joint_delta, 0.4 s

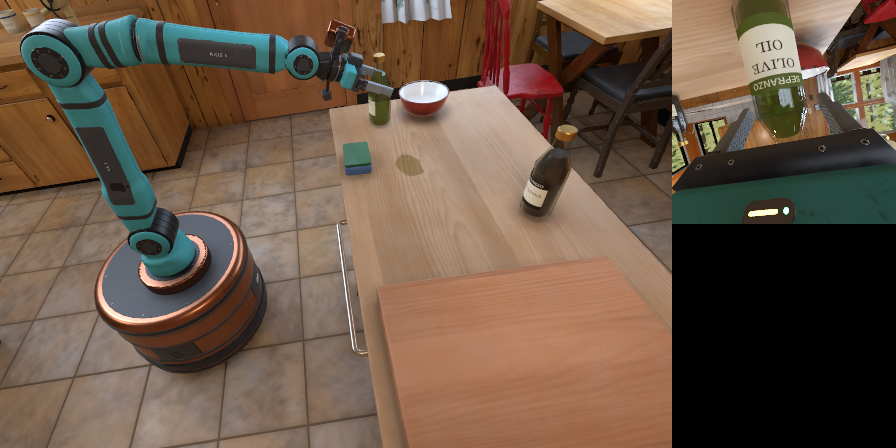R joints -44 2 102 1 11 -1, 639 568 1049, 65 64 -42, -70 71 0, 90. Camera 1148 -213 1480, -49 50 -72, 78 62 -10

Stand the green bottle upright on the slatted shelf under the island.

R501508534507459493500
